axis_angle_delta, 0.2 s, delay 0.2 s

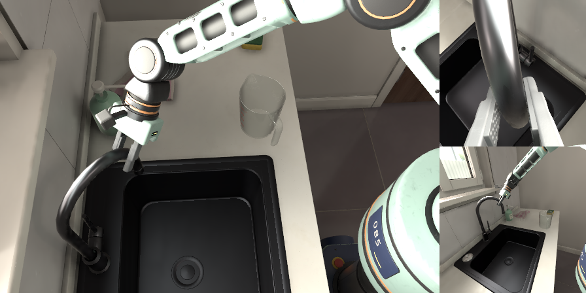R 711 -133 1080, 41 53 -74, 79 -62 -1, 23. Camera 543 219 1809, -4 -47 -88, -100 6 1

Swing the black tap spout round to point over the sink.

position: -3.2 4.0 0.1; rotation: -0.01 -0.01 -1.00 18.3; gripper: 1.8
